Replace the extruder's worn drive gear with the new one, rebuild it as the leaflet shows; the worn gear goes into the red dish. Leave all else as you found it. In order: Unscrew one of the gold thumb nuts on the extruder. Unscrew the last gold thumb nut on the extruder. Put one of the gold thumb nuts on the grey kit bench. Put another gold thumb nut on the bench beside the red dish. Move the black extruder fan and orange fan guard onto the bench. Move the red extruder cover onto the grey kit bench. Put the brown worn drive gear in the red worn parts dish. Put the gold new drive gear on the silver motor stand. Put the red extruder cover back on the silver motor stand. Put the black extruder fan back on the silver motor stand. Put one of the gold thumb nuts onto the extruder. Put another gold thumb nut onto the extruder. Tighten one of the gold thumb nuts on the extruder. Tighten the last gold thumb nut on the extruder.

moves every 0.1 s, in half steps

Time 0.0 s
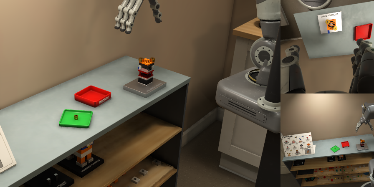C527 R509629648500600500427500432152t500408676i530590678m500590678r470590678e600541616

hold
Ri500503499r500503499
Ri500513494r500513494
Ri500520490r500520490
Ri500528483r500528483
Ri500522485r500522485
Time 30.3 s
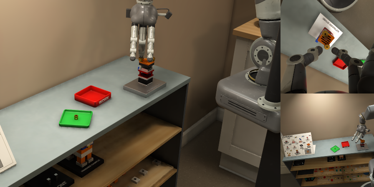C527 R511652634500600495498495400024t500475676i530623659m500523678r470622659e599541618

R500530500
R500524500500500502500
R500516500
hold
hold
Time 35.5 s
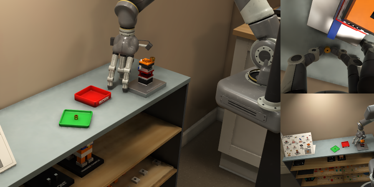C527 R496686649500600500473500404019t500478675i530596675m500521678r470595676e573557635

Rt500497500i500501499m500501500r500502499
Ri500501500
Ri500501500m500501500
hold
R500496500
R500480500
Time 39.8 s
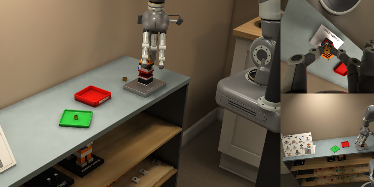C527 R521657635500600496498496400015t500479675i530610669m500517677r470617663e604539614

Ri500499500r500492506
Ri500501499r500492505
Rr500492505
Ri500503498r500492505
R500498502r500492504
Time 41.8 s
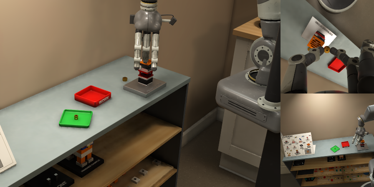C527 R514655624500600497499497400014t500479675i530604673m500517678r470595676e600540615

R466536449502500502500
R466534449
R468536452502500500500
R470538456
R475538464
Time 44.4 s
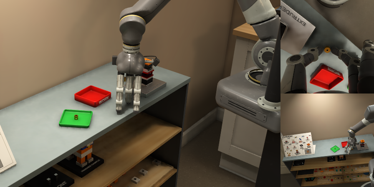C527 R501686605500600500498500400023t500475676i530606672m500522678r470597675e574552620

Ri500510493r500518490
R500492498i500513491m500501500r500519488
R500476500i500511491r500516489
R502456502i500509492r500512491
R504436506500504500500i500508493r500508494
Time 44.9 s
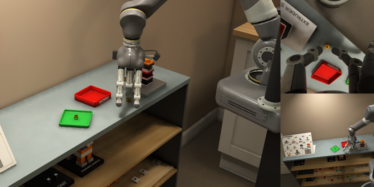C527 R501679605500600500498500400024t500475676i530618663m500523678r470622659e577550620

R509424517498510500500t500491500m500509500
R516424531498518500500t500488500m500512500r500501498
R524430546498526500500i500505496m500511500
R531438560498534498500r500503497
R535442567498540498500i500502498
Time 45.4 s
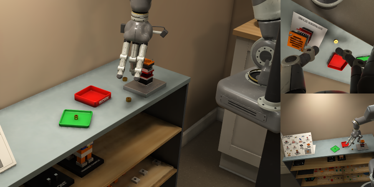C527 R507659617499600499474498403047t500464676i530624657m500535678r470621660e593543616

R535442567498540498500r500505496
R535444563498538498500r500505496
R531450558498534500500r500503497
R524472548500528500500r500500499
R519502537500520498500r500501499
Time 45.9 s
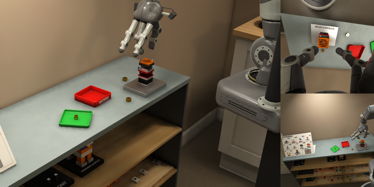C527 R515647632497600497445496417048t500463676i530624657m500535678r470622659e605539612

R510522523500512498500r500503497
R505526510r500503497
R502520500r500504497
hold
R500502500r500503497
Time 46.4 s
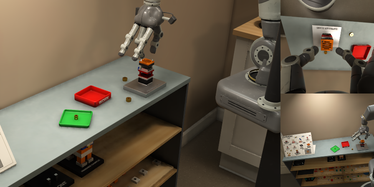C527 R516652634498600497442497418048t500463676i530624657m500535678r470624657e604540613

Rr500501499
hold
R500506500
R500518500
R500532502
R500544502
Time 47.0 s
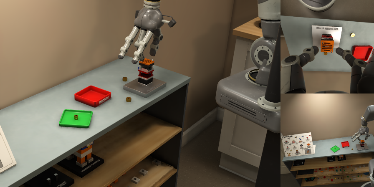C527 R516656634498600497442497418048t500463676i530624657m500535678r470625657e602540615

R500542500
R500530500
R500518500
hold
hold
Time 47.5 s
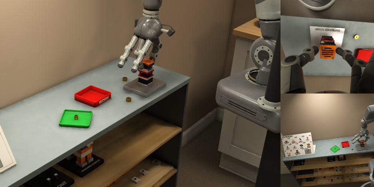C527 R516664635498600497442497418048t500463676i530624657m500535678r470625657e599541617

Rt500504500m500496500
Rm500495500
R500500500t500504500m500495500
Rt500504500m500495500
Rt500504500m500495500
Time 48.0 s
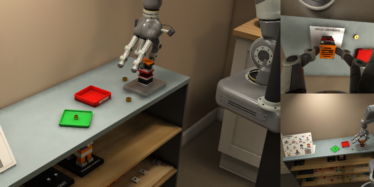C527 R516663635498600497442497418039t500468676i530624657m500530678r470625657e599541617

Rt500501500m500499500
Rt500503499i500497502m500494498r500497503
Rt500504499i500493506m500492498r500493506
Rt500505499i500493506m500491498r500493506
Ri500492506m500492498r500492506
Ri500492506r500492506
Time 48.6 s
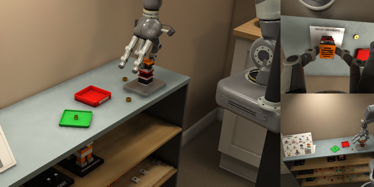C527 R516663634498600497442497418038t500468676i530617663m500529678r470618663e599541617

Ri500492506r500492506
Ri500492505r500492505
R500498500i500492505r500492505
R500484500
R500466500i500494503r500494503
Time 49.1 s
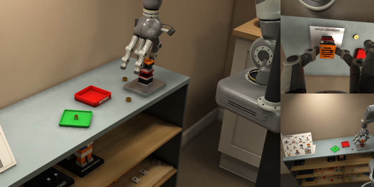C527 R516662634498600497442497418038t500468676i530605671m500529678r470606671e599541617

R500452498
R497448492i500496502r500496502
R486468471
R474496450
R463520433
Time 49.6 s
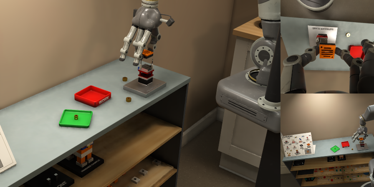C527 R513653628498600497442497418038t500468676i530600674m500529678r470601673e602540613

R458534423
R458540421
R460540423
R467546438
R479552458
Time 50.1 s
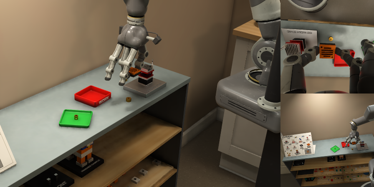C527 R502664608499600498442498418038t500468676i530600674m500529678r470601673e588544616

R488544477498500502500
R497530492
R502514500
R500504502
R500500502
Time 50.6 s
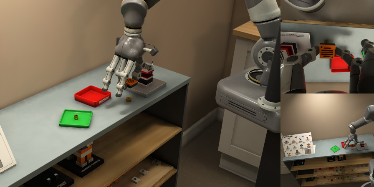C527 R501671605498600497442497419038t500468676i530600674m500529678r470601673e583546617

hold
R500500500
R500508500
R500520500
R500534500
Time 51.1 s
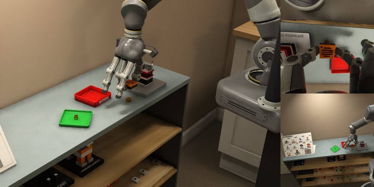C527 R501674605498600497442497418038t500468676i530600674m500529678r470601673e582547617

R500544500
R500542502
R500536500
R500526500500500500500
R500516500
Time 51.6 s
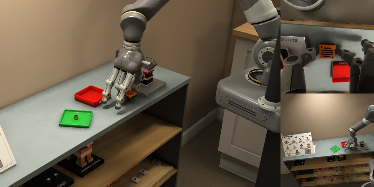C527 R501684605499600497442497419038t500468676i530600674m500529678r470601673e576551619

R500506500
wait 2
R500500500
Rt500504499m500495499
Rt500501500m500498500
Rt500499500m500501500
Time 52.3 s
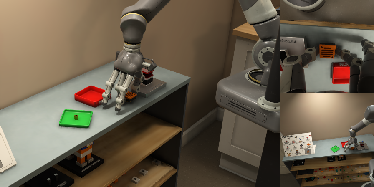C527 R501685605498600497442497419038t500468676i530600674m500529678r470601673e575551619

Rt500498500m500502500
Rt500496500m500503500
Rt500496500m500504500
Ri500506497r500506497
Ri500515491r500514491
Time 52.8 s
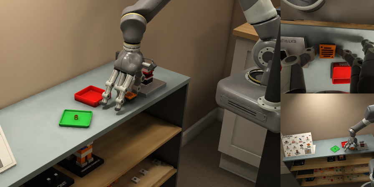C527 R501685605498600497442497419047t500463676i530603672m500534678r470604672e575551619

Ri500516490r500516490
Ri500515489r500515489
R500496500i500511491r500511492
R500482500i500508494r500507494
R502464502t500499500i500505496m500501500
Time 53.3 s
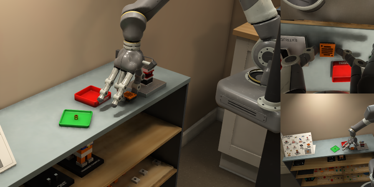C527 R501682605498600497442497419048t500463676i530623658m500535678r470623659e576550619

R505442508r500501499
R509426517
R521420540r500505496
R535420563500502498500
R542422577r500502498
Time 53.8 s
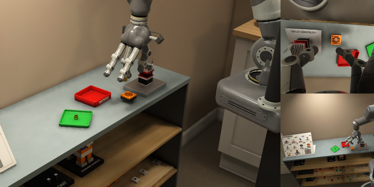C527 R506661616498600497442496419050t500462676i530625657m500535678r470624657e591543616

R544426579
R540432573
R535444563
R526474550
R519502535500502500500
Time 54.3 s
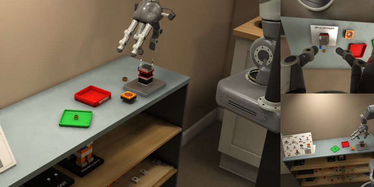C527 R516648633498600497441496419050t500462676i530625657m500535678r470625657e605539612

R510520519
R504526506
R500518502
hold
hold
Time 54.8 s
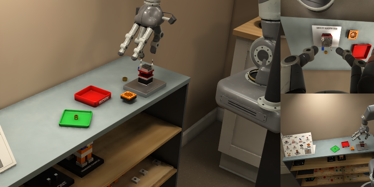C527 R516652635498600497441496420050t500462676i530625657m500535678r470625657e604539614

hold
R500512498
R500528498
R500544500
R500554500502500500500
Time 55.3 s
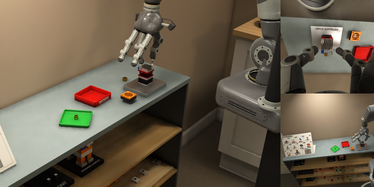C527 R516660635498600497441496420050t500462676i530625657m500535678r470625657e601540615

R500554500502498500500
R500548500
R500536500
R502524500
R502512500
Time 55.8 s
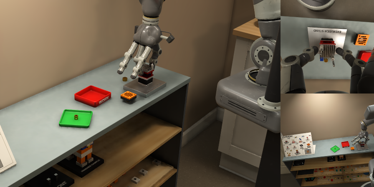C527 R516670634498600498441497419050t500462676i530625657m500535678r470625657e596542620

hold
hold
Rt500504500m500495500
Rt500505500m500494500
Rt500505500m500494500
Rt500505500m500495500
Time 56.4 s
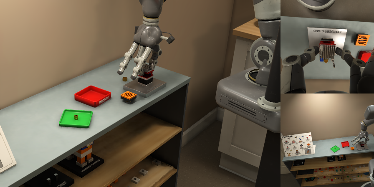C527 R516670634498600498441497419041t500466676i530625657m500531679r470625657e596542620

Rt500501500m500497499
Rt500504499i500498502m500493498r500497503
Rt500506499i500493506m500490497r500493506
Rt500506498i500492506r500493506
Rt500506498i500492507m500490497r500492506
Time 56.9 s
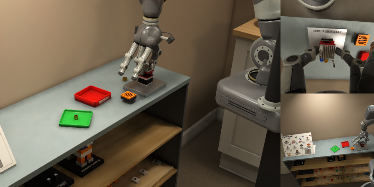C527 R516670634498600498441497419039t500467676i530617663m500530678r470618662e596542620

Ri500492506r500492506
Ri500492506r500492506
R500496500i500492505r500492505
R500482500i500492505r500492505
R500464500i500493504r500493504
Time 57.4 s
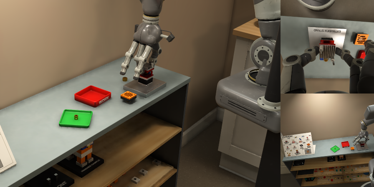C527 R516668634498600498441497419039t500467676i530606671m500530678r470606671e597542619

R500446500t500506499i500493504r500492504
R500436502
R494438504i500495502r500494503
R485448509500496498500r500494503
R464480525500486498500i500497501
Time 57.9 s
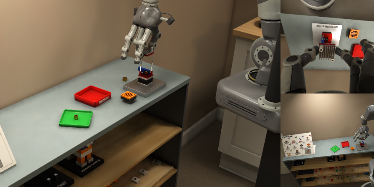C527 R514652636498600498444497417039t500467676i530598675m500530678r470597676e602540615

R443514541500478498500i500496502
R430538552500474500500
R430548552500474500500
R447558538500480500500
R466564523500486502500
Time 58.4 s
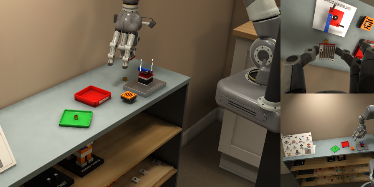C527 R497665648500600497463497407039t500467676i530595677m500530678r470595676e584549630

R485554511
R496536504
R500518500
hold
hold
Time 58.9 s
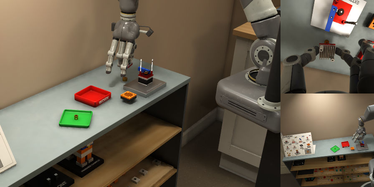C527 R496672649499600497464497407039t500467676i530594677m500530678r470595676e580552633

hold
R502508500
R502520500
R500534500502500500500
R500544500
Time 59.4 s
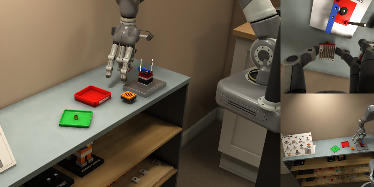C527 R496678649499600498464498407039t500467676i530594677m500530678r470595676e578554634

R500542498
R502534498
R502526500
R500518500
hold
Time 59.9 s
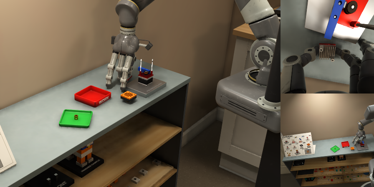C527 R496685648499600498464498407039t500467676i530594677m500530678r470595676e575557636

hold
hold
hold
R500500500t500505499m500493499
Rt500502500m500498500
Rt500499500m500501500
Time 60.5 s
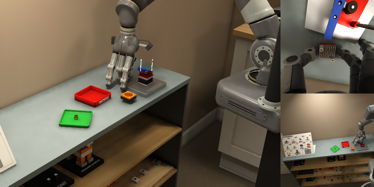C527 R496685648499600498464498407040t500467676i530594677m500530678r470595676e575557636

Rt500498500m500502500
Rt500496500m500503500
Rt500496500m500504500
Ri500506497r500505497
Ri500517491r500517491
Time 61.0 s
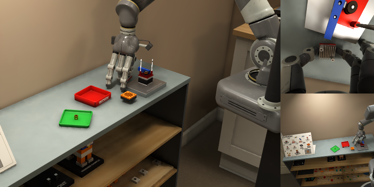C527 R496685648499600498464498407049t500463676i530595676m500535679r470596676e575557636

Ri500520488r500520488
Ri500519487r500516490
Ri500514490r500514490
Ri500510492r500510492
R500496500i500506495r500507494
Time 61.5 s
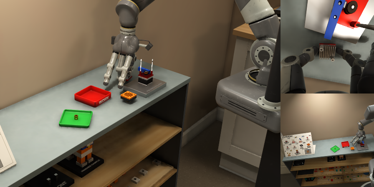C527 R496685648499600498464498407050t500462676i530622660m500535679r470621660e575557636

R500480500
R500460500r500502498
R502438500500502500500
R504424498500510500500t500505500m500495500
R513432491500532500500t500512500m500487500
